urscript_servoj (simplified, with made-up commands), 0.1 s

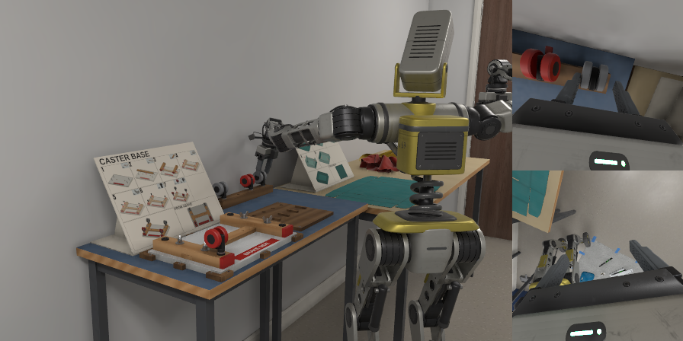R joints 24 108 0 114 -64 104 -156, 292 -409 319, 0 0 -100, 0 -100 0, 110. L joints 70 34 -52 44 47 -86 53, 619 417 90, 17 20 -96, 76 -65 0, 59. Torso joints 400. Base. Camera -1447 665 506, 98 -10 -19, -11 -99 0
right: servoj([0.4107, 1.8918, 0.0020, 1.9982, -1.1124, 1.8180, -2.7237])
right: rq_move(0)
left: servoj([1.2167, 0.5889, -0.9134, 0.7701, 0.8250, -1.4929, 0.9168])
left: rq_move(117)
set_torso([0.400])
set_base([0.000, 0.000, 0.0000])

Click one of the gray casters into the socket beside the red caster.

right: servoj([0.4121, 1.8911, 0.0008, 1.9979, -1.1123, 1.8185, -2.7240])
left: servoj([1.2032, 0.5691, -0.9171, 0.7080, 0.8146, -1.4329, 0.8919])
set_base([0.000, 0.000, 0.0001])
